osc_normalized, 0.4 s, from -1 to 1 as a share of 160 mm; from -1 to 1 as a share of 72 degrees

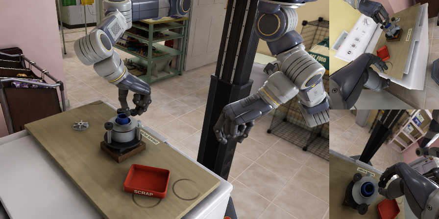R 485 28 174, 0 0 -100, -98 21 0, 17, tips 14 30 124, 24 62 125, 6 62 125, -10 42 56, -22 42 51. L 366 296 171, 0 0 -100, -71 70 0, 27, tips 15 -26 124, 24 -68 125, 6 -68 125, -10 -40 66, -21 -39 59. Base. Camera 913 550 567, -64 -59 -49, -71 70 7

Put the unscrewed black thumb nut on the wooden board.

[0.145, -0.213, 0.025, -0.002, -0.001, -0.214, 0.95, 0.000, 0.000, 0.000, 0.000, 0.000, 0.000, 0.000, 0.000, 0.000, 0.000, 0.000, 0.000, 0.000, 0.000, 0.000, 0.000, 0.000, 0.000, 0.000, 0.000, 0.000, 0.42, 0.000, 0.000, 0.000, 0.000, 0.000, 0.000, 0.000, 0.000, 0.000, 0.000, 0.000, 0.000, 0.000, 0.000, 0.000, 0.000, 0.000, 0.000]
